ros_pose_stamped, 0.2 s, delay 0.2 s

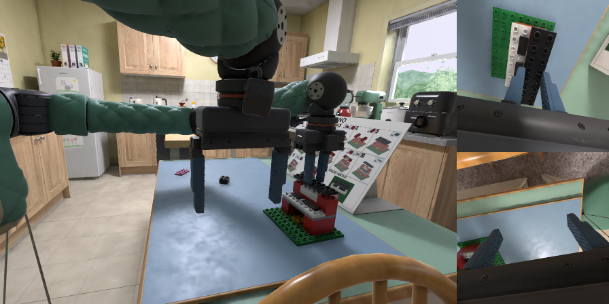R 746 -73 182, 0 0 -100, -91 -42 0, 100. L 917 197 129, 0 0 -100, 90 43 0, 25. Camera 761 -354 309, -11 97 -22, 99 12 3
right_pose: {position: {x: 0.7456, y: -0.0731, z: 0.1818}, orientation: {x: -0.843, y: 0.538, z: 0.002, w: 0.000}}
right_gripper: {position: 0.0998}
left_pose: {position: {x: 0.9170, y: 0.1966, z: 0.1293}, orientation: {x: -0.536, y: -0.844, z: -0.001, w: 0.002}}
left_gripper: {position: 0.0246}

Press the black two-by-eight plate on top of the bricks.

right_pose: {position: {x: 0.7458, y: -0.0723, z: 0.1813}, orientation: {x: -0.843, y: 0.537, z: 0.001, w: 0.000}}
left_pose: {position: {x: 0.9175, y: 0.1985, z: 0.1285}, orientation: {x: -0.535, y: -0.845, z: -0.001, w: 0.002}}
left_gripper: {position: 0.0000}
